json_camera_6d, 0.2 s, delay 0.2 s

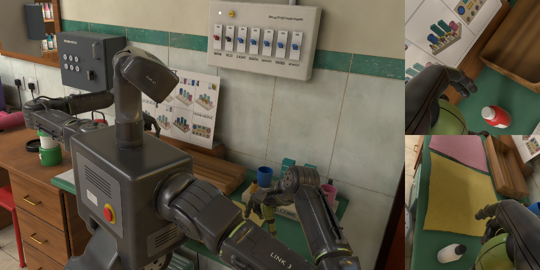R 156 248 952, -4 92 39, -47 -36 81, 72, tips 15 -12 123, 16 106 123, 6 43 79, -10 40 66, -21 39 59. L -230 18 1458, -4 92 39, -84 18 -52, 59, tips 14 -10 124, 24 -84 125, 6 -84 125, -10 -40 66, -22 -39 59. Base. Camera 1559, 4 -92 -39
{"right": {"position": [0.156, 0.248, 0.952], "rotation": [-0.880, 0.152, -0.449, -0.473, -0.358, 0.805], "gripper": 0.072, "thumb": [0.015, -0.012, 0.123], "index": [0.016, 0.106, 0.123], "middle": [0.006, 0.043, 0.079], "ring": [-0.010, 0.040, 0.066], "little": [-0.021, 0.039, 0.059]}, "left": {"position": [-0.230, 0.018, 1.458], "rotation": [0.548, 0.344, -0.762, -0.835, 0.180, -0.520], "gripper": 0.059, "thumb": [0.014, -0.010, 0.124], "index": [0.024, -0.084, 0.125], "middle": [0.006, -0.084, 0.125], "ring": [-0.010, -0.040, 0.066], "little": [-0.022, -0.039, 0.059]}, "base": [0.000, 0.000, 0.000]}

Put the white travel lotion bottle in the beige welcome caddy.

{"right": {"position": [0.155, 0.248, 0.952], "rotation": [-0.880, 0.152, -0.449, -0.473, -0.358, 0.805], "gripper": 0.096, "thumb": [0.015, -0.013, 0.123], "index": [0.023, 0.106, 0.124], "middle": [0.006, 0.101, 0.126], "ring": [-0.010, 0.040, 0.066], "little": [-0.021, 0.039, 0.059]}, "left": {"position": [-0.230, 0.018, 1.458], "rotation": [0.548, 0.344, -0.762, -0.835, 0.180, -0.520], "gripper": 0.059, "thumb": [0.015, -0.010, 0.124], "index": [0.024, -0.084, 0.125], "middle": [0.006, -0.084, 0.125], "ring": [-0.010, -0.041, 0.066], "little": [-0.021, -0.040, 0.059]}, "base": [0.000, 0.000, 0.000]}
